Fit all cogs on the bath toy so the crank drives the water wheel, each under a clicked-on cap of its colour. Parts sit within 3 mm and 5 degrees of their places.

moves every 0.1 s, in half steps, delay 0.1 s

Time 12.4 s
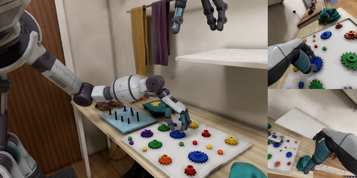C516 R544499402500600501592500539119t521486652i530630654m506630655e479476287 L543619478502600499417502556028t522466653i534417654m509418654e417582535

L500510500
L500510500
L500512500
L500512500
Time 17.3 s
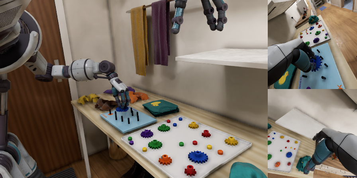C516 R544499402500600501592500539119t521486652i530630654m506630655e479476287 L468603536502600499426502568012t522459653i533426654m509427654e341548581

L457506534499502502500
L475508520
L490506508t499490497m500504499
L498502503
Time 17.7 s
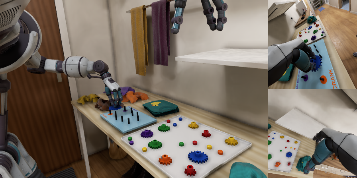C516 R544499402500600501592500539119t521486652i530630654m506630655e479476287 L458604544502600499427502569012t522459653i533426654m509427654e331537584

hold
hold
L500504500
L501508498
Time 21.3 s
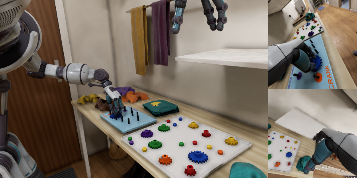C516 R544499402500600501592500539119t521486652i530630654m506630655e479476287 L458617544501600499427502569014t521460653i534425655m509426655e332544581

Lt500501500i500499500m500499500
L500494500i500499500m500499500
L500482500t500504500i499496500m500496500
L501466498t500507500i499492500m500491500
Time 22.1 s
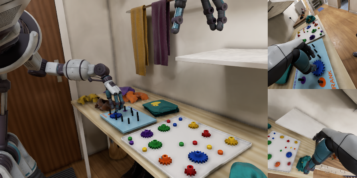C516 R544498402500600500592500539119t521486652i530630654m506630655e479476287 L460607540502600499429502570030t521467653i534417655m509417655e333542582

L555500400500514500500
L556504398500516500500
L554506397500518500500
L554508397500518500500
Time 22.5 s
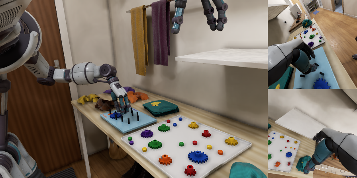C516 R544499402500600500592500539119t521486652i530630654m506630655e479476287 L471607520501600499436502577030t521467653i534417655m509417655e347556577

L554506397500520500500
L554506397500522500500
L554506397500522500500
L554506397498522499500
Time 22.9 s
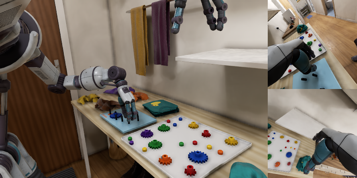C516 R544498402500600500592500539119t521486652i530630654m506630655e479476287 L482609499501600499448501585030t521467653i534417655m509417655e367569569

L556506398498522499500
L555506400498522499500
L553506399500522500500
L554506397500522500500
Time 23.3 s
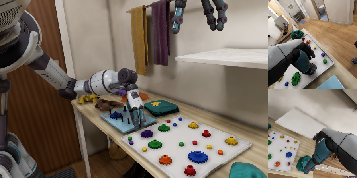C516 R544498402500600500592500539119t521486652i530630654m506630655e479476287 L493610478501600498462502593030t521467653i534417655m509417655e388577558

L554506397500522500500
L553506399498520499500e590516427
L553506399498520499500
L554506397498518499500
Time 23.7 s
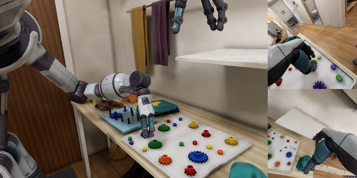C516 R544499402500600500592500539119t521486652i530630654m506630655e479476287 L504612457500600498477502597030t521467653i534417655m509417655e408581544

L554504397500516500500
L552506400501514498500
L545508410501512498500
L537512427498510499500
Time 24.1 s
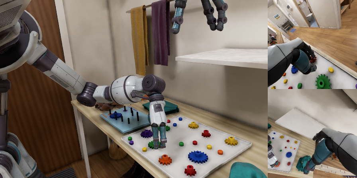C516 R544499402500600500592500539119t521486652i530630654m506630655e479476287 L515613436500600498488501599030t521467653i534417655m509417655e426581528

L527514451498506499500
L514514474
L504510490
hold
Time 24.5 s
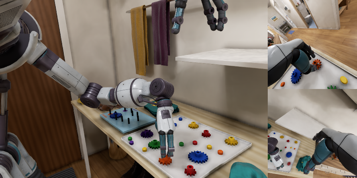C516 R544499402500600500592500539119t521486652i530630654m506630655e479476287 L520616427500600498492502600030t521467653i534417655m509416655e433580519

hold
hold
L502514501
L501526503t501498500i500502500m500502500
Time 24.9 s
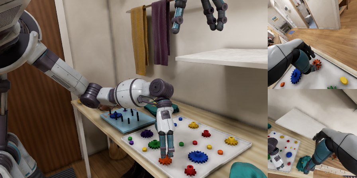C516 R544498402500600501592500539119t521486652i530630654m506630655e479476287 L520616427500600498492502600030t521467653i534417655m509416655e433580519

L499530502t501496499i500503499m500502499
L499522502t500498500i500502500m500502500
L500512500
hold
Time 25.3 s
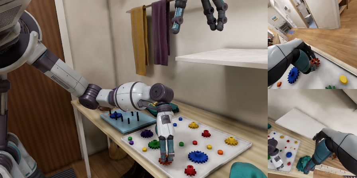C516 R544498402500600501592500539119t521486652i530630654m506630655e479476287 L520621427500600498492502600026t521465653i534419655m509419654e432582518

L500500500
Li500503500m500502500
Lt500496500i500506500m500505500
Li500506500m500505500
Lt500496500i500505500m500505500
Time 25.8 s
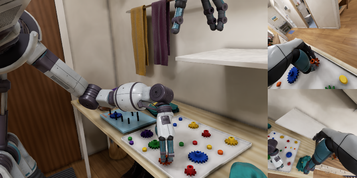C516 R544499402500600501592500539119t521486652i530630654m506630655e479476287 L520622427500600498492502600022t521464653i534422655m509421655e432582518

Lt500496500m500504500
Lt500499500
Lt500497499i499503499m500502499
Lt501492498i499505498m500503498
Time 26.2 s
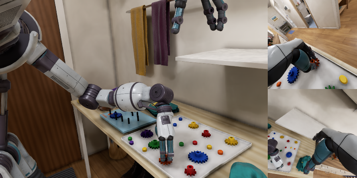C516 R544499402500600501592500539119t521486652i530630654m506630655e479476287 L520622427500600498492502600015t521461653i534426655m509426655e432582518

Lt501489497i499506498m500504498
hold
Lt500493498
hold
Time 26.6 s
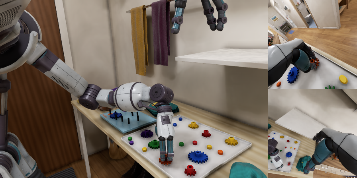C516 R544499402500600501592500539119t521486652i530630654m506630655e479476287 L520622427500600498492502600012t522460653i534428655m509426654e432582518

Li499504499
hold
hold
L500484500
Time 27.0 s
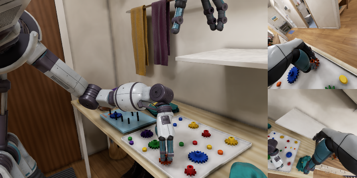C516 R544499402500600501592500539119t521486652i530630654m506630655e479476287 L520622427500600498492502600013t521460653i534428655m509426654e432582518

L497466505
L488454523500498500500
L474456548500496500500
L458468573500492500500
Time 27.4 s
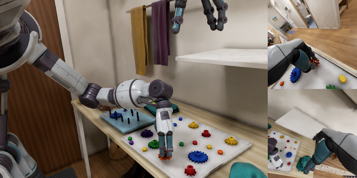C516 R544498401500600501592500539119t521486652i530630654m506630655e479476287 L519616429500600498491502600013t521460653i534428655m509426654e432581520

L448480593500490500500t501491497i499505498m499504498
L443490601499488502500t501489497m499505498
L443492601499486502500i499506498
L445492600501484503500
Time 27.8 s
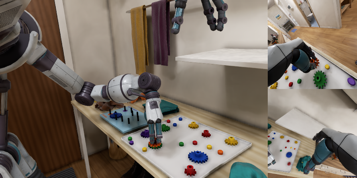C516 R544499402500600501592500539119t521486652i530630654m506630655e479476287 L509611446501600498485502599012t521459653i534428654m509426654e419581535

L444494599502482501500
L444494599502482501500
L444494599499482502500
L445492600499482502500
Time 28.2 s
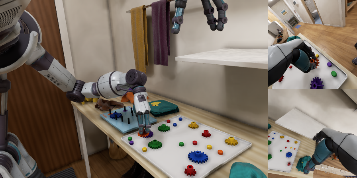C516 R544499402500600501592500539119t521486652i530630654m506630655e479476287 L498609466501600498473502596012t521459653i534428654m508426654e401580550

L444492602500480500500
L445492600502480501500e401472555
L444494599502480501500t501492498i499504499
L444494599499480502500t501490497i499505498
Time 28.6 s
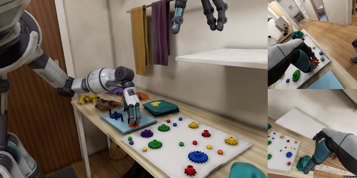C516 R544499402500600501592500539119t521486652i530630654m506630655e479476287 L487607487502600498459502591012t521459653i534428654m508426654e381574563

L443494601500480500500t501491498i499505499
L443494601500480500500
L444496599502480501500t500493499i499504499m500503499
L444496599501482503500
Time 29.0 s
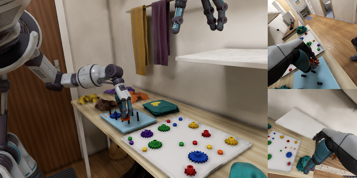C516 R544498402500600501592499539119t521486652i530630654m506630655e479476287 L475606508502600498447503585012t521459653i534428655m508426654e359564573

L444498599500482500500t500494498
L444498602500482500500i500503499
L443498601500484500500t501495498m500503499
L444496599502486501500i499502499
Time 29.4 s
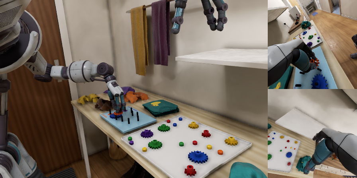C516 R544499402500600501592500539119t521486652i530630654m506630655e479476287 L463605528502600498436503577012t521460653i534428655m508426654e340549581

L445496598502488501500t501494499i499503499
L451498588500490500500t500493499
L460502574500492500500
L472508551500494500500t500492498i499504499m500504499
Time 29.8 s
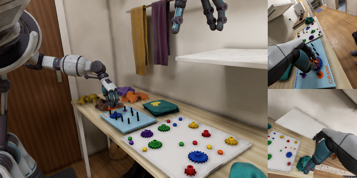C516 R544498402500600501592499539119t521486652i530630654m506630655e479476287 L452605548502600498429503571012t521460653i534428655m509426654e327528586

L482510531t501493498
L491508513t501494499i499503499m500503499
L498502503502500501500t500495499
Lt500496499m500502499
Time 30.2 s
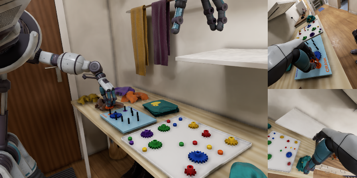C516 R544499402500600501592500539119t521486652i530630654m506630655e479476287 L448606555502600498428503569012t521460653i534428655m509426655e324520587

Li500502499
Lt500497499
L501502498500510500500i500501500m500501499
L499506497500518500500t500496499i499502500m500502499
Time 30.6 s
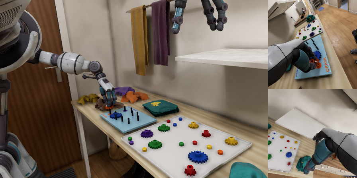C516 R544499402500600501592500539119t521486652i530630654m506630655e479476287 L448606555502600499428502569013t521460653i534428655m509426655e324520587

L499508497500522500500t500495498
L499508497499522502500t501494499i499503499
L501508498499516502500
L501510498t501493499i499504499m500504499
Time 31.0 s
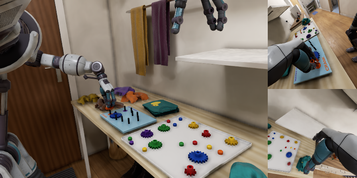C516 R544499402500600500592500539119t521486652i530630654m506630655e479476287 L448607555502600498438502578013t521460653i534428655m509426654e326526586

L500512500t500494499i500503499m500503499
L500512500t500495499
L500510500t500497499i500502499m500502499
L500510500
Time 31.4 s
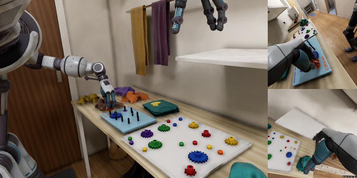C516 R544498402500600501592500539119t521486652i530630654m506630655e479476287 L448610555501600498440502580012t521460653i534428655m509426655e327529585

L500512500t500497499
L500512500
L500512500
L500510500t501495498
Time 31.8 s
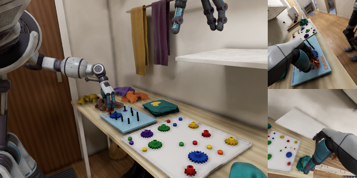C516 R544499402500600501592500539119t521486652i530630654m506630655e479476287 L448612555501600498440502580013t521461653i534428655m509426654e327531585

L500512500
L500512500t501494498i499502499
L500512500t501492498i499504498m500504498
L500510500t501491498
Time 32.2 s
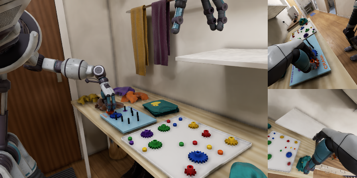C516 R544499402500600501592500539119t521486652i530630654m506630655e479476287 L448614555501600498440502580013t521460653i534428655m509426655e327533584

L500510500
L498512499i499504499
L498512499
L500512500
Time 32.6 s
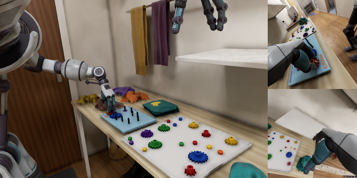C516 R544499402500600501592500539119t521486652i530630654m506630655e479476287 L448617555501600498440502580012t521459653i534428654m509426654e327534584

L500512500t501490498i499505499m500505499
L500500500t501489497m500505498
hold
hold
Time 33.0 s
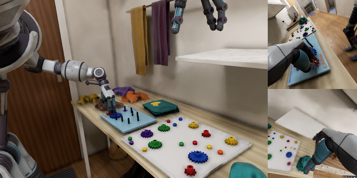C516 R544499401500600501592500539119t521486652i530630654m506630655e479476287 L448617555501600498440502580011t521459653i534429655m509426654e327535583

hold
hold
hold
L498500499t501491497m500504498
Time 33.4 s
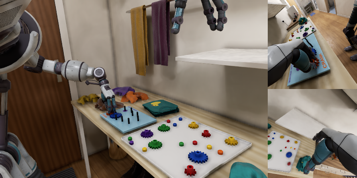C516 R544499402500600500592500539119t521486652i530630654m506630655e479476287 L448617555501600498440502580011t521459653i534429655m509426654e327535583

L498498499t500496499i499502499m500502499
Lt500501500i500499500m500499500
L500496500
Li500499500
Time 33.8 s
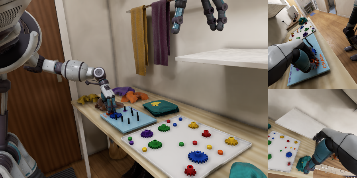C516 R544499402500600500592500539119t521486652i530630654m506630655e479476287 L448617555501600498440502580013t521460653i534428655m509425654e327535584

L500494500t501500500i500499500m500499500
L500480500t500502500i500497500m500498500
L504464498t500506500i500493500m500493500
L516452489t500508500i500491500m500492500
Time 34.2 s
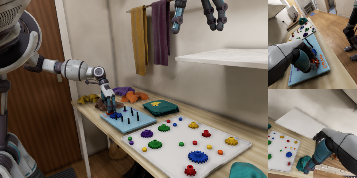C516 R544499402500600501592500539119t521486652i530630654m506630655e479476287 L448616555501600498440502580017t521462653i534426655m509423655e327534584

L536454478t501505500m500495500
L565470458t501501500
L589488443
L603500435
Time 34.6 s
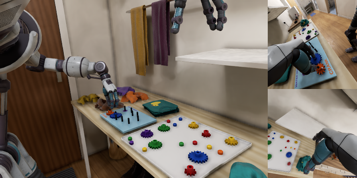C516 R544498402500600500592499539119t521486652i530630654m506630655e479476287 L455607550501600498440502580031t521468653i534417655m509417655e332537584

L605502436
L603506435
L601506434
L601506434501502498500
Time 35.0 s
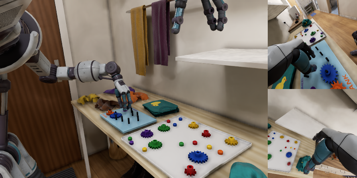C516 R544499402500600500592500539119t521486652i530630654m506630655e479476287 L476608537501600498440502580030t521468653i534417655m509417655e353555579

L601504434
L601506434
L601506434
L601506434
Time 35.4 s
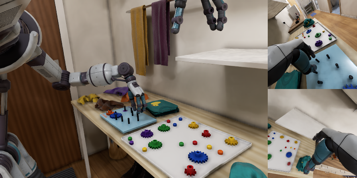C516 R544498402500600500592500539119t521486652i530630654m506630655e479476287 L497609524501600498441502581030t521468653i534417655m509417655e376566571

L601504434
L600506436501502498500
L602506437
L602506437
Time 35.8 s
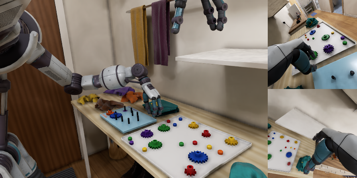C516 R544498402500600500592500539119t521486652i530630654m506630655e479476287 L518610510501600499442501581030t521468653i534417655m509417655e398571561

L601506434
L601506434499500497500
L601506434
L602506437
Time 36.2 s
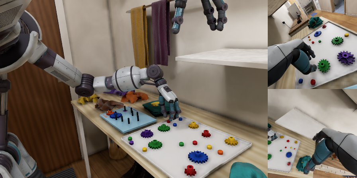C516 R544498402500600500592500539119t521486652i530630654m506630655e479476287 L539611497501600498442502582030t521468653i534417655m509417655e419572548

L600508436501502498500
L600508436
L599506438
L590508444
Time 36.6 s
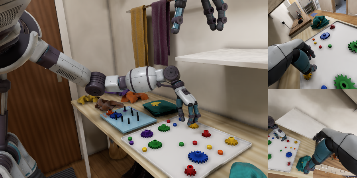C516 R544498402500600500592500539119t521486652i530630654m506630655e479476287 L559613484500600498443501582030t521468653i534417655m509417655e439567533

L576512451
L551516468
L528518482
L509514496
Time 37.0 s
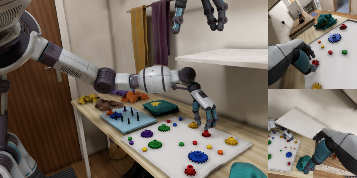C516 R544499401500600500592500539119t521486652i530630654m506630655e479476287 L575614473500600499443501582030t521467653i534417655m509417655e454560519

hold
hold
hold
L502514501
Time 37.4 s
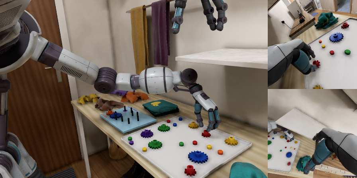C516 R544498402500600500592499539119t521486652i530630654m506630655e479476287 L577616473501600499443502582030t521467653i534417655m509417655e455560517

L503526502t500499500i500502500m500502500
L502532501t500498500m500501500
L502526501t500494499i499504499m500503499
Lt500501500i500501500m500501500
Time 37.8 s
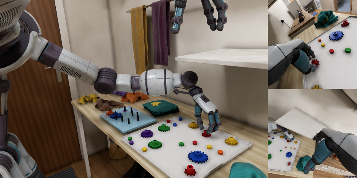C516 R544499402500600500592500539119t521486652i530630654m506630655e479476287 L577620473501600499443502582028t522467653i534418655m509418655e455560516

L499504502t500498500i500502500m500502500
Lt500501500i500499500m500500501
Lt500499501i500503500m500503500
Lt500497501i500505500m500505500
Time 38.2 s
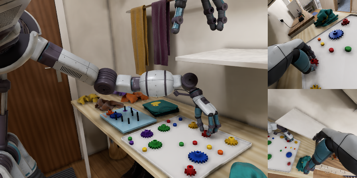C516 R544498402500600501592500539119t521486652i530630654m506630655e479476287 L577622473501600499443502582024t522464653i534420655m509420655e455560515

Lm500505499
Lt500495500i500504500m500505500
Lt500497499i500501500m500501500
Lt500493498i499503499m500502499
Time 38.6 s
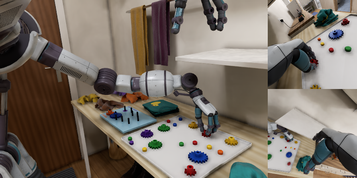C516 R544499402500600501592500539119t521486652i530630654m506630655e479476287 L577622473501600499443502582016t522462654i534425655m509425654e455561515

Lt500490497i499505498m500504498
Lt501489497m500505498
Li499505498m500505498
Li499505499
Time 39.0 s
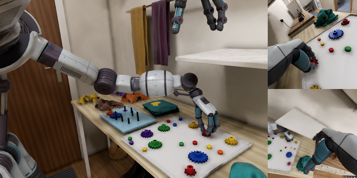C516 R544499402500600501592500539119t521486652i530630654m506630655e479476287 L577622473501600499443502582012t522459653i534427654m509426654e455561515

hold
hold
hold
hold
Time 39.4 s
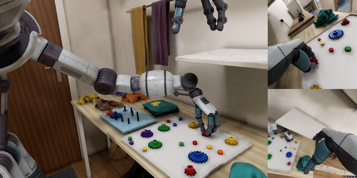C516 R544499402500600501592500539119t521486652i530630654m506630655e479476287 L577622473501600499443502582012t522459653i534427655m509426654e455561515

L500482500
L494466501
L473452513500502500500
L445456527500506500500
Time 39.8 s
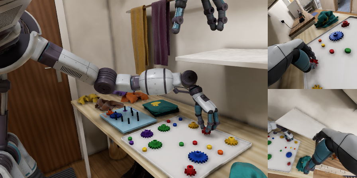C516 R544498402500600501592499539119t521486652i530630654m506630655e479476287 L577617473502600499443502582012t522459653i534427655m509426654e454560517

L418468543500508500500e434528577
L401480551499510502500e421530583
L392492554499512502500
L393494553499514502500
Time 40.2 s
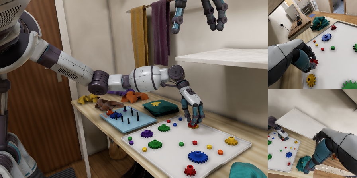C516 R544499402500600501592500539119t521486652i530630654m506630655e479476287 L559611482502600499448502585012t522459653i534427655m509426654e442565531

L393492553499516502500
L392492554498518503500
L390492553498518503500
L390494553499518502500
